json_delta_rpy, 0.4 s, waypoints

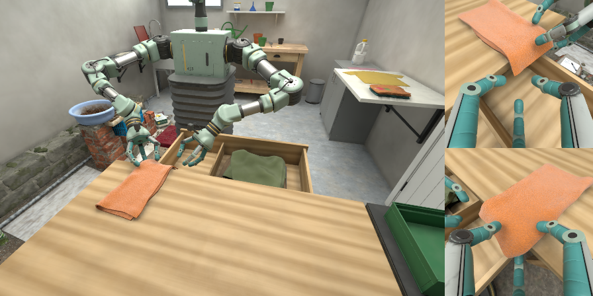R 605 -51 860, 55 55 -63, 39 -84 -39, 68, tips 0 -42 146, 36 21 146, -36 21 147. L 552 88 854, 55 -55 -63, -39 -83 39, 50, tips 0 33 147, 29 -17 147, -29 -17 147. Base. Camera 1144 382 1358, -80 -19 -57, -24 97 1

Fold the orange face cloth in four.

{"right": {"position": {"x": -5.4, "y": 0.9, "z": 6.0}, "grip": 0.36, "thumb": {"thumb_x": 0.0, "thumb_y": 9.3, "thumb_z": -0.9}, "index": {"index_x": -10.1, "index_y": -6.0, "index_z": -1.5}, "middle": {"middle_x": 10.1, "middle_y": -5.9, "middle_z": -1.8}}, "left": {"position": {"x": -0.1, "y": 0.0, "z": 0.1}, "thumb": {"thumb_x": 0.0, "thumb_y": 0.1, "thumb_z": 0.0}, "index": {"index_x": 0.1, "index_y": 0.0, "index_z": -0.1}, "middle": {"middle_x": -0.2, "middle_y": 0.0, "middle_z": -0.1}}}
